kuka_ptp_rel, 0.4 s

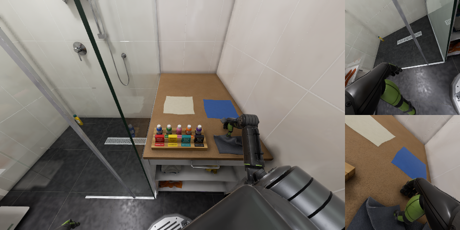R joints 0 26 41 101 22 -80 0, 369 -573 843, 0 0 -100, 83 -56 -1, 50, tips 15 14 124, 21 79 126, 4 79 125, -12 79 122, -28 82 109. L joints -30 42 -3 120 22 -58 26, 280 320 724, -17 1 -99, -99 0 17, 96, tips 15 12 123, 21 -106 124, 4 -106 125, -13 -107 122, -28 -104 102. Torso joints 445. Base. Head -27 42. Camera 94 -38 1421, 66 -34 -67, -45 -89 0

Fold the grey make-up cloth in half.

R: PTP_REL {A1 -0.30, A2 -0.33, A3 0.02, A4 -0.38, A5 -0.05, A6 0.76, A7 -0.21}
R: GRIP(49.9)
R: SET_thumb({thumb_x -0.9, thumb_y -0.1, thumb_z 1.0})
